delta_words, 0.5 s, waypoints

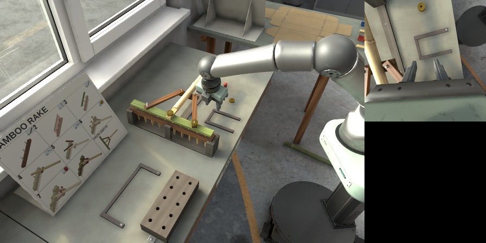R 120 757 823, 14 96 25, 80 4 -60, 40. Camera 878, 0 72 69, 100 0 0

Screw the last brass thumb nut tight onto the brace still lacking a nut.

R right 105 down 73 away 148 tipaway 17 ccw 17 tipright 12 close 1
